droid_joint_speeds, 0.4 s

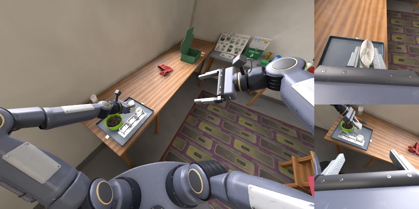R joints 0 -23 -14 106 27 70 83, 350 -230 433, 53 61 -59, 84 -42 33, 110. L joints 22 32 33 115 24 -3 107, 540 94 176, 61 -53 -60, -66 -75 0, 29. Torso joints 486. Base. Camera 48 11 719, 64 -13 -76, -17 -98 2

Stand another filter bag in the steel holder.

[0.00, 0.00, 0.00, 0.00, 0.00, 0.00, 0.00, 0.00, 0.51, 0.25, 0.36, 0.24, -0.17, -0.19, -0.24, 0.75, 0.000, 0.000, 0.000, 0.000]
